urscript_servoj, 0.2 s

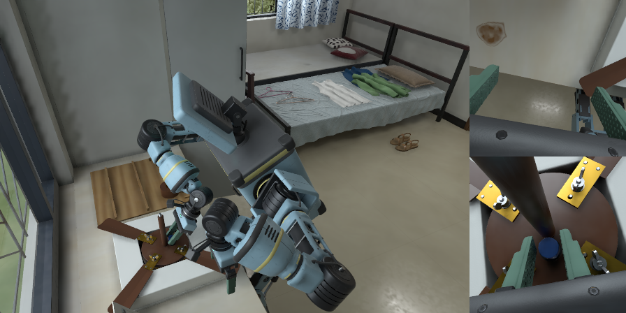R joints 134 -5 -113 119 61 -85 -50, 409 50 107, 63 -2 -78, -1 -100 2, 30. L joints 148 83 -86 124 -66 115 -134, 334 400 305, 0 0 -100, 0 -100 0, 110. Torso joints 393. Base. Camera 530 932 1089, -33 -75 -58, -92 40 0
servoj([2.3436, -0.0880, -1.9705, 2.0728, 1.0681, -1.4819, -0.8761]) # right
rq_move(186) # right
servoj([2.5806, 1.4476, -1.5002, 2.1608, -1.1542, 2.0135, -2.3304]) # left
rq_move(0) # left
set_torso([0.393])
set_base([0.000, 0.000, 0.0000])

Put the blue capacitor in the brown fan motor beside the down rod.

rq_move(172) # right
